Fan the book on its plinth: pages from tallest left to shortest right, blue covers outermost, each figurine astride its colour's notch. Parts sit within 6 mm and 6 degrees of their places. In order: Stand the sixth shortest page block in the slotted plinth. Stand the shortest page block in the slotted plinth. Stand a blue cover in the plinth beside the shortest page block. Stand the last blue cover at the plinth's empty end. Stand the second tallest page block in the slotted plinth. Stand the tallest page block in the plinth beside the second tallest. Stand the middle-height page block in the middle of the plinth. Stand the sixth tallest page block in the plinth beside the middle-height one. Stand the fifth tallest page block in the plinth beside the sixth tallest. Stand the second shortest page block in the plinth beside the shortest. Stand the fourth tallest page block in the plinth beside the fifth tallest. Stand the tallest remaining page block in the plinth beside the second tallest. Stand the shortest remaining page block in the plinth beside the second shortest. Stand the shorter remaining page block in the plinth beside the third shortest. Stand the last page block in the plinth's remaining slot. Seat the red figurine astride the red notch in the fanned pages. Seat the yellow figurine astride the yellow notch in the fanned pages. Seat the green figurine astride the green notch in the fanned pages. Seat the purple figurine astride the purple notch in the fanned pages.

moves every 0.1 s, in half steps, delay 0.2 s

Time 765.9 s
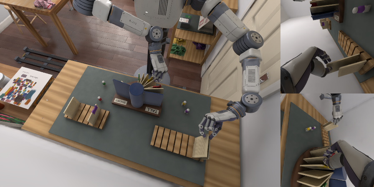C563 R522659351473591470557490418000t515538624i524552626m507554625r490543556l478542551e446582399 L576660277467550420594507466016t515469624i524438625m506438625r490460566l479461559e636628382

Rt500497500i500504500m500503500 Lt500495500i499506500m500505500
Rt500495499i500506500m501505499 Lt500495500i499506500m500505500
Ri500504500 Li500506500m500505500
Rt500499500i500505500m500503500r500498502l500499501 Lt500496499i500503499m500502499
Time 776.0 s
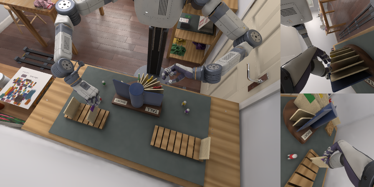C563 R439664319495592462596495474000t514539624i524553626m507554625r490540558l479540553e410609420 L537655347419546464543504410015t515468625i524438626m506438625r490460566l479461560e644635393

R519448582497478500500 L570508423500470497500e520480517
R522468595497476500500r500501499l500501499 L569510419500470497500e514484512
R524486602498476499500 L566512417500470497500e506492505
R527496604500476500500 L564514415500472497500e502496501
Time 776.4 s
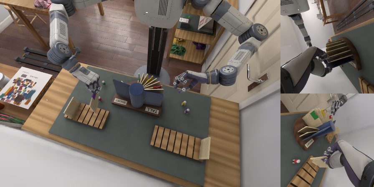C563 R443653333499592460599495487000t514539624i524552626m507554625r490541557l478541551e403603429 L552656332428547448560504420015t515468625i524438626m506438625r490460566l479461560e650630398

R528504603500476500500t503518493r499502499 L563516417500472497500
R528508603500476500500 L561514416500472497500
R530512604500476497500e477508567 L561514413501470498500
R532512601500476497500e482502561 L560514414500470497500
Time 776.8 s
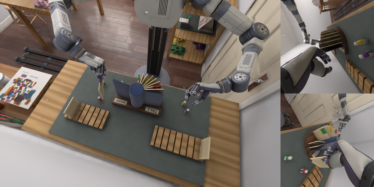C563 R449652354506591460600495504000t514539624i524552626m507554625r490542556l478542551e396602444 L565659315441548436575503433015t515468625i524438626m506438625r490460566l479461560e650629398

R536516596498474499500 L558516413500470497500
R543518592500472500500 L554518415500472497500
R556520579500470500500 L545518420500472497500
R567524560498468499500 L533520431500476497500e477504475
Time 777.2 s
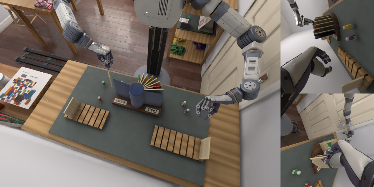C563 R456654374513591460598495521000t515539624i524552626m507554625r490543556l478542551e392604456 L578662297456549425587502450015t515468625i524438626m506438625r490460566l479461560e647631395

R573528512498468499500 L518516447501482498500
R573532467498468499500e523506404 L511512462501486498500
R554532436498474499500 L502510479
R531528429497482500500
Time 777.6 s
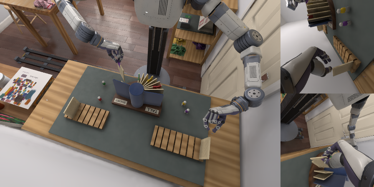C563 R469659383522590463591495542000t515539624i524552626m507554625r490543556l478542551e392606456 L584665284468550420593501463015t515468625i524438626m506438625r490460566l479461560e642633390

R511520444498490499500 L500500500
R503512463500494500500
R499506483
hold
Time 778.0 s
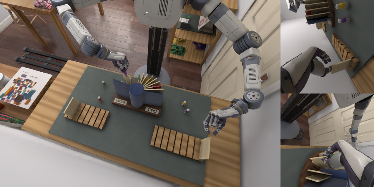C563 R475664371527590465585495552000t515539624i524552626m507554625r490543556l478542551e398608438 L585666282470551419594501465015t515468625i524438626m506438625r490460566l479461560e641633389

R498500499497500500500
R500500500
hold
hold
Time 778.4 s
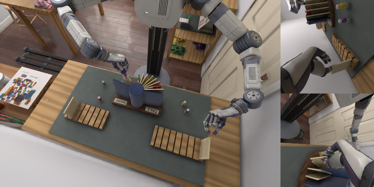C563 R475665369527590465585496553000t515539624i524552626m507554625r490543556l478542551e399609436 L585666282470551419594501465015t515468625i524438626m506438625r490460566l479461560e641633389

hold
R503504487501504496500
R508508475499508492500
R512510468498508490500
R512510471498508490500
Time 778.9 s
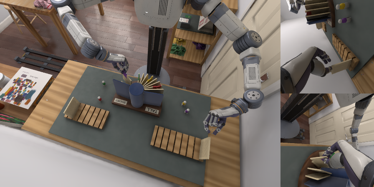C563 R475665368527590465585495552000t515539624i524552626m507554625r490543556l478542551e399610436 L585666282470551419594501465015t515468625i524438626m506438625r490460566l479461560e641633389

R508508478498506493500
R504510485500504494500
R504514493
R501520498498500499500e501504498
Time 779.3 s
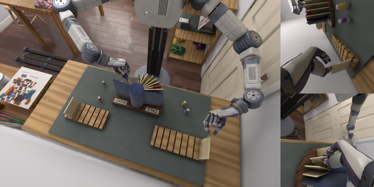C563 R478667363531587462587490548000t515539624i524552626m507554625r490543556l478542551e401613434 L585666282470551419594501465015t515468625i524438626m506438625r490460566l479461560e641633389

R496516505500500500500t504518493m499492496
R495506506503500503500
R503498497513500509500
R511494483521500512500
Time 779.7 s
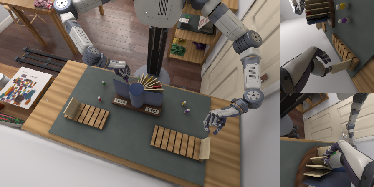C563 R478670362532587462588489547000t515539624i524553626m507554625r490543556l478542551e401614433 L585666282470551419594501465015t515468625i524438626m506438625r490460566l479461560e641633389

R511494481518500510500
hold
R500500500
hold
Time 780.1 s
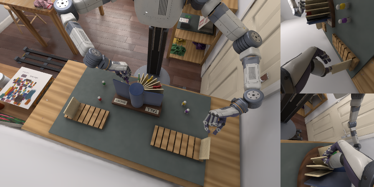C563 R479670360526592471588489546000t515539624i524553626m506554625r490543556l478542551e405612427 L585666282470551419594501465015t515468625i524438626m506438625r490460566l479461560e641633389

hold
hold
hold
hold
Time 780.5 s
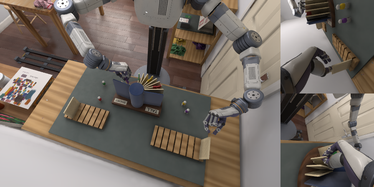C563 R479670360526592472588489546000t515539624i524553626m506554625r490543556l478542551e405612427 L585666283470551419594501465015t515468625i524438626m506438625r490460566l479461560e641633389

R499506502498500499500
R499514502494500498500
R500516500
R500512500t503514495i498492497m499494497
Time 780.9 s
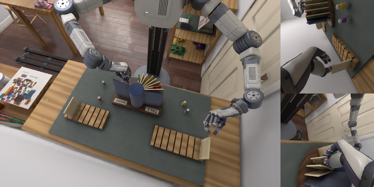C563 R479670360526592472588489546000t515539624i524553626m506554625r490543556l478542551e405612427 L585666282470551419594501465015t515468625i524438626m506438625r490460566l479461560e641633389

Rt501505499i499497499m500498499
Rt500499500i500501500m500501500
R500500500t500497500i500503500m500503500
Rt500495500i501507501m500505500
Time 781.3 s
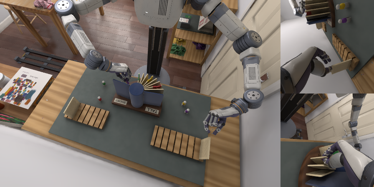C563 R479673360527592470588490546000t515538624i525553626m506554625r490543556l478542551e405614427 L585666282470551419594501465015t515468625i524438626m506438625r490460566l479461560e641633389

Rt501494500i501510500m500506500r500498504l500499504
Rt500497500i499506499m500504500r500499504l500499503
Rr500498507l501498506
R500498500t500501500i499499499r500500504l501499503
